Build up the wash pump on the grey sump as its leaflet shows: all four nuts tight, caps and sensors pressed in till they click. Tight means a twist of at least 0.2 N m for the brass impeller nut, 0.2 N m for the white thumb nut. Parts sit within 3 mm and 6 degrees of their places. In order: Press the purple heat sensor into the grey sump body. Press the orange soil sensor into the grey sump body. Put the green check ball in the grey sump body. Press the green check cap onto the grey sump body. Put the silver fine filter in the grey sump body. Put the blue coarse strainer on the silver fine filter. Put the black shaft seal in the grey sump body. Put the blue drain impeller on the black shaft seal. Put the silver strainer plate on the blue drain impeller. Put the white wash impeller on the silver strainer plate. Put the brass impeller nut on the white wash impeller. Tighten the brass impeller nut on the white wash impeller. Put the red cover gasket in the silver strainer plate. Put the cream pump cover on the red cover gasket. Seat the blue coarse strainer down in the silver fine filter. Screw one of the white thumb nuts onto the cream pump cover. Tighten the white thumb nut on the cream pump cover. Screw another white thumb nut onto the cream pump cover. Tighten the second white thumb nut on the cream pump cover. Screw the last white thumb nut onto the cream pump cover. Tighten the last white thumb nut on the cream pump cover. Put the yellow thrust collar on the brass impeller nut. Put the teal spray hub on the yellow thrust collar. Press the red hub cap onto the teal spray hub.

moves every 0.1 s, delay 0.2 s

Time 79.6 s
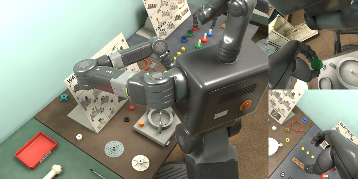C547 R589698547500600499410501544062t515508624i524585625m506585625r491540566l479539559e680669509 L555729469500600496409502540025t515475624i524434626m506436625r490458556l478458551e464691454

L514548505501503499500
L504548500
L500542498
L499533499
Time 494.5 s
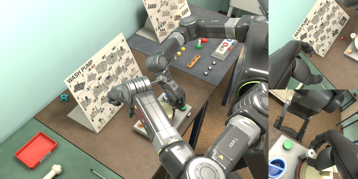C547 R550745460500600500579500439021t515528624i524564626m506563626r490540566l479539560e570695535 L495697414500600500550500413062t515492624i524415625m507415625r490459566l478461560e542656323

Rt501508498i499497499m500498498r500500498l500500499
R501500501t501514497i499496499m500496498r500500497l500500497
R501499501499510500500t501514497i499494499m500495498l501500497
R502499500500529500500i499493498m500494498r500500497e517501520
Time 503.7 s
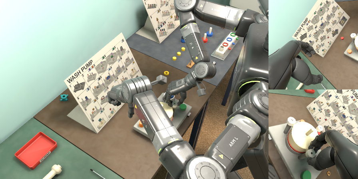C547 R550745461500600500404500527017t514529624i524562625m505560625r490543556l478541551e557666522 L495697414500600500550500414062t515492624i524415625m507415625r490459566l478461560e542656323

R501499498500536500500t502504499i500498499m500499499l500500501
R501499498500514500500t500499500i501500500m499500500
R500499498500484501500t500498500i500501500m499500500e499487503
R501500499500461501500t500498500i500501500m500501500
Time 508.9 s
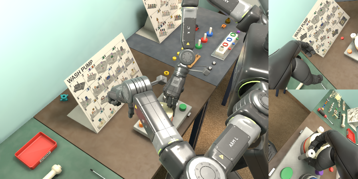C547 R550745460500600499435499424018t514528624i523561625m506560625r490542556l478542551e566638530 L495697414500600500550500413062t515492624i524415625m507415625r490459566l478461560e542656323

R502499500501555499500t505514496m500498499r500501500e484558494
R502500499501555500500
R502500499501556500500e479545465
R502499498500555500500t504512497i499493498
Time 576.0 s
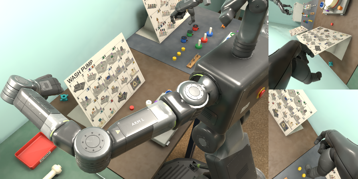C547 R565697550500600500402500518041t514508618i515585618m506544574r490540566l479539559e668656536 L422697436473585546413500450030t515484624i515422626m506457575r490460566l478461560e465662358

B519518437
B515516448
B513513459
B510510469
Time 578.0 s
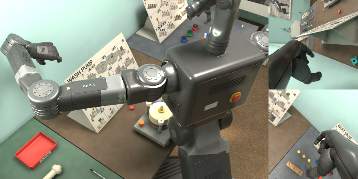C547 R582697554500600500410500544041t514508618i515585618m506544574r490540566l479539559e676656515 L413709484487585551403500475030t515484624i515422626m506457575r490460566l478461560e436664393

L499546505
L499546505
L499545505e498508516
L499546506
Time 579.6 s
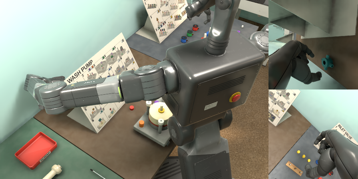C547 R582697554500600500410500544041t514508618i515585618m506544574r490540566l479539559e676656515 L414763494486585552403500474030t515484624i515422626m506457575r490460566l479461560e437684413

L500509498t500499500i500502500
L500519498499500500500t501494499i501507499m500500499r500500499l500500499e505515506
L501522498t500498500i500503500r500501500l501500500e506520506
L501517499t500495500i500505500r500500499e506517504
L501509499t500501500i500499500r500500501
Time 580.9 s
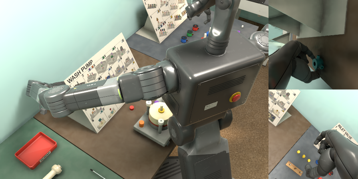C547 R582697554500600500410500544041t514508618i515585618m506544574r490540566l479539559e676656515 L414772494487585551403500474019t516477624i515431625m506457575r490460567l479461560e439691416

Lt500497500i500505500
Lt500498500i500503499r500500499
Lt500492498i501509497m500500498r500500498l500500498
Lt501485496i502515495m500500497r500500497
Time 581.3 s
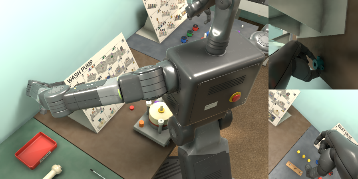C547 R582697554500600500410500544041t514508618i515585618m506544574r490540566l479539559e676656515 L414771494487585551403500474016t515476625i515434626m506457575r490460566l479461560e439691416

Lt501483495i502516495m500500497r500500497l500500497
Lt501483495i502516495m500500497r500500497
Lm500500497r500500497l501499497
L501496499m500500497r500500497
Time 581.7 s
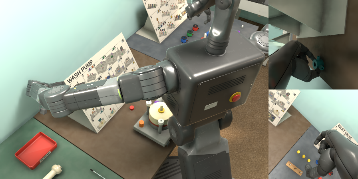C547 R582697554500600500410500544041t514508618i515585618m506544574r490540566l479539559e676656515 L414772494487585551403500474014t515475624i515435625m507457571r490460563l479461557e439691416

L501494499t501484496m500500497r500500497l500499498
L500490500m500500497r500499497l500500498
L501487500e499497493
L501484500m500500497r500499498l500499498
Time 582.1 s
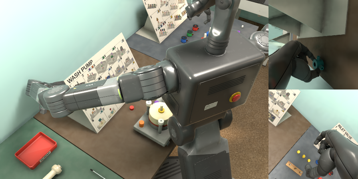C547 R582697554500600500410500544041t514508618i515585618m506544574r490540566l479539559e676656515 L414770494487585551403500474014t515475624i515435625m507456567r490460559l479460554e438690415

L501485499
L501490500
Lm500499498r499499499l500499499
hold
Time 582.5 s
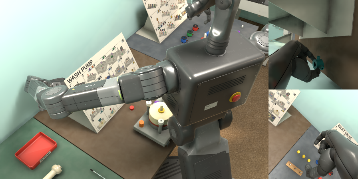C547 R582697554500600500410500544041t514508618i515585618m506544574r490540566l479539559e676656515 L414765494486585551403500474014t515475624i515435625m507456565r490459557l478459552e438688412

hold
L499489496r500499499
L497478492
L495466488
L496460487
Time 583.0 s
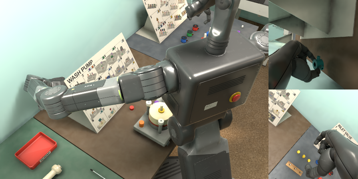C547 R582697554500600500410500544041t514508618i515585618m506544574r490540566l479539559e676656515 L413761493486585551403500474014t515475624i515435625m507455563r490458556l478458551e437686410

L497454487
L499453489
L500451491
L502451492
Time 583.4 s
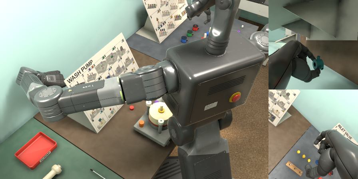C547 R582697554500600500410500544041t514508618i515585618m506544574r490540566l479539559e676656515 L412744488486585551403500474014t515475624i515435625m507455563r490457556l478458551e436678401

L503451493
L503450494501500500500
L503452494
L502452493
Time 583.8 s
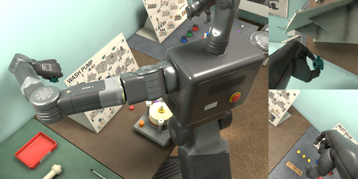C547 R582697554500600500410500544041t514508618i515585618m506544574r490540566l479539559e676656515 L412724485486585551403500474014t515475624i515435625m507455563r490457556l478458551e437671394

L502453493
L502456494
L503462495
L502469496
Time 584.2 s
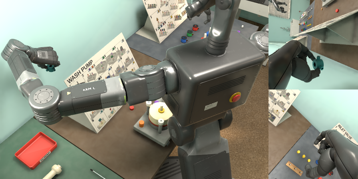C547 R582697554500600500410500544041t514508618i515585618m506544574r490540566l479539559e676656515 L413705482486585551403500474014t515475624i515435625m507455563r490457556l478458551e437668391

L501482497
L501492499
hold
hold
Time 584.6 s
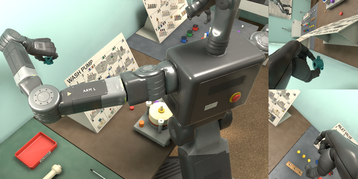C547 R582697554500600500410500544041t514508618i515585618m506544574r490540566l479539559e676656515 L413697480486585551403500474014t515475624i515435625m507455563r490457556l478458551e437666391

B499500501
B493499510
B482498527
B470497546
B461496559
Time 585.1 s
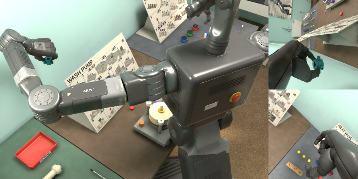C547 R581698554500600500409500542041t514508618i515585618m506544574r490540566l479539559e675656516 L413698478486585551404500473014t515475624i515435625m507455563r490457556l478458551e440667384

B457495564
B458495562
B465496553
B476497538
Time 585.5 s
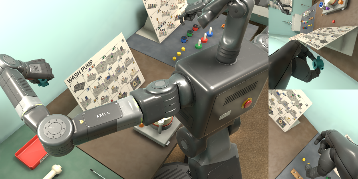C547 R570697539500600501404500527041t514508618i515585618m506544574r490540566l479539559e669656519 L417697436477585548410500457014t515475624i515435625m507455563r490457556l478458551e460666348

B489499519
hold
hold
hold
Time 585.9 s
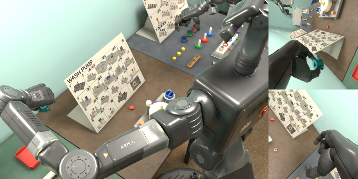C547 R565697532500600501402500518041t514508618i515585618m506544574r490540566l479539559e665656521 L422697415473584546414500449014t515475624i515435625m507455563r490457556l478458551e468667337

hold
hold
hold
hold
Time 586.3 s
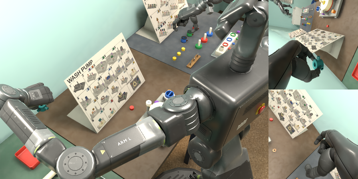C547 R564697533500600500402500518041t514508618i515585618m506544574r490540566l479539559e665656521 L421697416473585546414500449014t515475624i515435625m507455563r490457556l478458551e468666336

hold
hold
hold
L515502504500506500500
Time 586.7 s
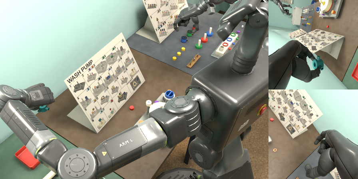C547 R564697532500600500402500518041t514508618i515585618m506544574r490540566l479539559e665656520 L421697416473585546414500449014t515475624i515435625m507455563r490457556l478458551e468667336

L529506508500513500500
L542510513500519500500
L548512515500521500500
L552514517500523500500
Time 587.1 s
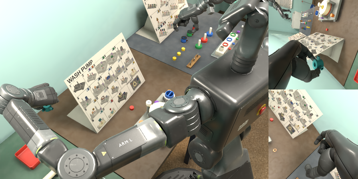C547 R564697532500600500402500518041t514508618i515585618m506544574r490540566l479539559e665656520 L429699418478585548409500459014t515475624i515435625m507455563r490457556l478458551e469667336

L552513517501524500500
L552513517501524500500
L552513517500524500500
L552513517500524500500
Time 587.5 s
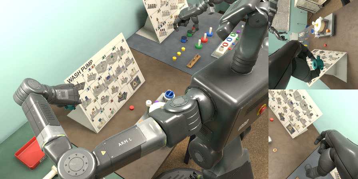C547 R564697533500600500402500518041t514508618i515585618m506544574r490540566l479539559e665656520 L450705425495584554400499491014t515475624i515435625m507455563r490457556l478458551e468669337

L552513518500523499500
L550513518500523499500e490512524
L552514518500524500500e489512529
L551513517500523500500
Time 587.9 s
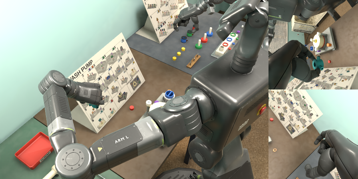C547 R564697533500600500402500518041t514508618i515585618m506544574r490540566l479539559e665656520 L472711432512584552403500524014t515475624i515435625m507455563r490457556l478458551e464674346

L552513517500523500500
L552513518500523499500
L551513518501524499500
L551513518501523499500e498519551
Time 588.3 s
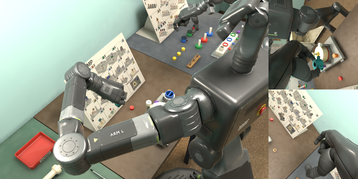C547 R564697533500600500402500518041t514508618i515585618m506544574r490540566l479539559e665656520 L493716439529584546416499554014t515475624i515435625m507455563r490457556l478458551e460680361

L552513517500523500500e501517555
L552513517500523500500e505516558
L549513517500522500500
L544513515501520500500
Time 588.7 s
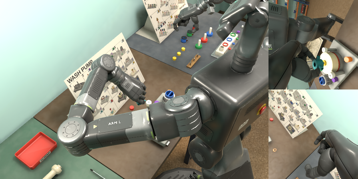C547 R564697533500600500402500518041t514508618i515585618m506544574r490540566l479539559e665656520 L515722446543584534438500579014t515475624i515435625m507455563r490457556l478458551e460688383

L536514512501516500500
L524516507500510499500
L512516503500505500500
L504511499
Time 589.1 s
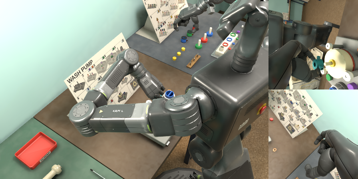C547 R564698533500600500402500518041t514508618i515585618m506544574r490540566l479539559e665656520 L532728452550584522461499592014t515475624i515435625m507455563r490457556l478458551e466694401

hold
hold
hold
hold
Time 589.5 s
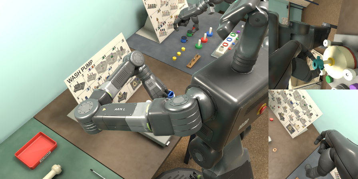C547 R564697533500600500402500518041t514508618i515585618m506544574r490540566l479539559e665656520 L534732453551584520463500593014t515475624i515435625m507455563r490457556l478458551e467696402

hold
L499499498t501483496
hold
hold
L499499498
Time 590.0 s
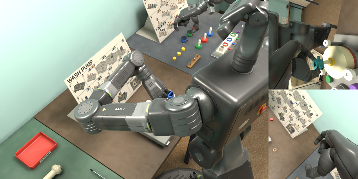C547 R564698533500600500402500518041t514508618i515585618m506544574r490540566l479539559e665656520 L534732453551584520463499593014t515474624i515435625m507455563r490457556l478458551e466696402

hold
hold
L500501498500499499500
hold
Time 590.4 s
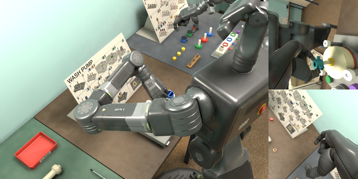C547 R564698533500600500402500518041t514508618i515585618m506544574r490540566l479539559e665656520 L534732453551584520463499593014t515474624i515435625m507455563r490457556l478458551e466696401

L500502497501498500500
L500501497
L500501497500499500500
L500500498
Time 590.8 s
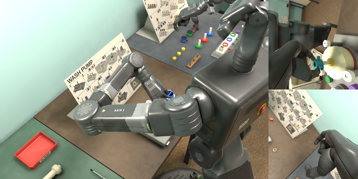C547 R564698533500600500402500518041t514508618i515585618m506544574r490540566l479539559e665656520 L534733452550584522461499592014t515474624i515435625m507455563r490457556l478458551e466696400

L500501499
L500502499
L500503499
L499503499
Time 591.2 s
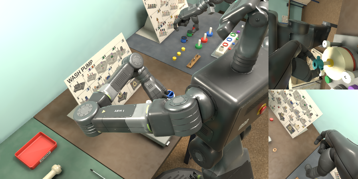C547 R564698533500600500402500518041t514508618i515585618m506544574r490540566l479539559e665656520 L534734452551583522461500592014t515474624i515435625m507455563r490457556l478458551e466697400

L499503498
L500502498
hold
L500500499
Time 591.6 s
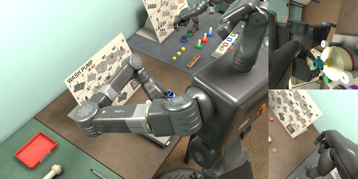C547 R564697533500600500402500518041t514508618i515585618m506544574r490540566l479539559e665656520 L534735452551583522461500592014t515474624i515435625m507455563r490457556l478458551e467697399

hold
hold
L500503499
L500508499
L500512498e500502498
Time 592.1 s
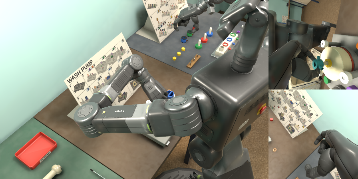C547 R564697533500600500402500518041t514508618i515585618m506544574r490540566l479539559e665656520 L534735452551583522461500592014t515474624i515435625m507455563r490457556l478458551e467698399

L500512498
L499510499
L500507499
L500504498
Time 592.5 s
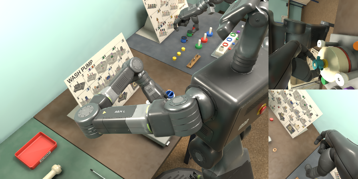C547 R564698533500600500402500518041t514508618i515585618m506544574r490540566l479539559e665656520 L534740452551583522461500592014t515474624i515435625m507455563r490457556l478458551e467699399

hold
hold
hold
Rt501499500i500501501m500500501
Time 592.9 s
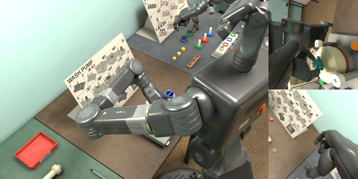C547 R564697533500600500402500518041t514508618i515585618m506544574r490540566l479539559e665656520 L534742452551583522461500592014t515474624i515435625m507455563r490457556l478458551e467699399

Rt501495503i502506504m499501511
Rt502489506i504514507m499509532 Lt502482495i503515496
Rt498485505i505517504m499537546
Rt500486502i506513501m501559537
Rt501492500i504503500m501545517
Rt501495500i504502500m501527502
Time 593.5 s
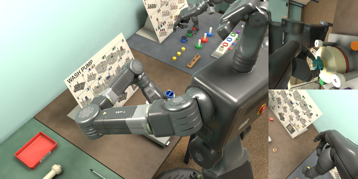C547 R564698533500600500402500518074t515494623i519602624m505565617r490540566l479539559e665656520 L534742452551583522461500592014t515474624i516435625m507455563r490457556l478458551e467699399

Rm501511499
Rt499499500i501501500
Rm500503500 Lt501488497i501510497
Lt500497500i500502500
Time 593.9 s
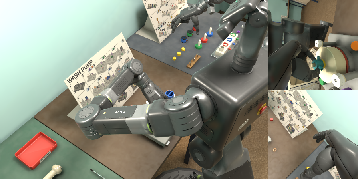C547 R564698533500600500402500518096t516488623i524606624m506605625r490540566l479539559e665656520 L534742452551583522461500592014t515474624i516435625m507455563r490457556l478458551e467699399

Lt500501500i500499500
Lt500501500i500499500
Lt500502500i500498500
Lt500502500i500498500
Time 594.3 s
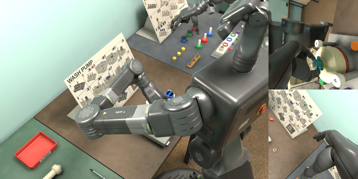C547 R564698533500600500402500518096t515488623i524606624m506607625r490540566l479539559e665656520 L534742452551583522461500592017t514476624i515434626m507455563r490457556l478458551e467699399

Lt500506500i500492500m500501503r500501502l500501501
Lt501505500m500500506r500503503l501502505
Lt501503500m500502507r500502506l500501503
Lm499500506r500501504l501501505
L500497499m499500505r500500503l500501504
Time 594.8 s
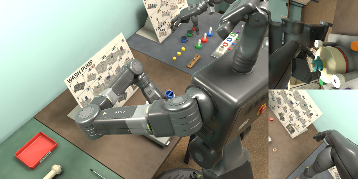C547 R564697533500600500402500518096t515488623i524606624m506607625r490540566l479539559e665656520 L534742452551583522461500592026t515482624i515426626m507456567r490460559l478460554e467699399

L500492499r500500502
R497501496500498500500t500503501i500493501m500496500 L499487499m500500502r500500502l500501502
R490509490500494500500t500509501i500488501m500490500 L499483499r500500502
R481518482500488500500t500511501i500486500m500488500 L498479499500498500500m500500501r500500502l501500501
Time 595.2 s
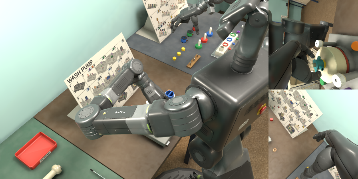C547 R564698533500600500402500518096t515488623i524605624m506607625r490540566l479539559e665656521 L534740452551583522461500592026t515482624i515425626m506457573r490460563l478461558e467698399

R473526476500483500500t500512500i500488500m500488500 L493475499500492501500r500500502
R468531472500480500500t500511500i500488500m500488500 L485473498498482503500t500504500i500496500
R466532471500480500500t500512500i500487500m500488500 L476474497496470505500t500509500i500490500e485480467
R466532470500479500500t500513500i500488500m500488500e461506514 L470477497495462506500t500509500e485477458
